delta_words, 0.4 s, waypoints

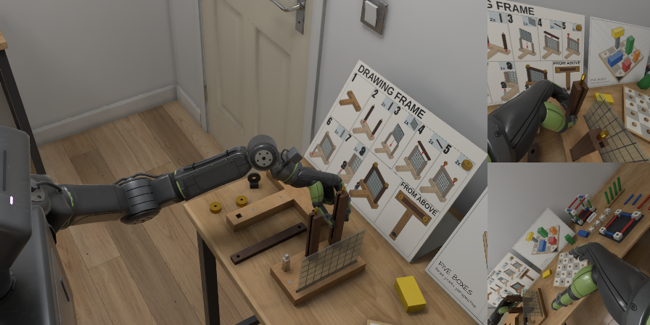R 167 759 341, 17 37 91, 92 27 -28, 96, tips 15 -12 123, 21 106 124, 4 106 125, -13 107 122, -28 104 102. L 199 942 844, 36 71 -61, -87 0 -50, 14, tips 15 -30 125, 24 -60 125, 6 -59 126, -10 -42 56, -22 -42 51. Base. Camera 1052, -1 68 74, 100 1 0

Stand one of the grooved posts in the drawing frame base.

R right 0 tipaway 0 L up 11 away 1 ccw 3 close 14t502478493i499508497m499511495r500499499l500500500
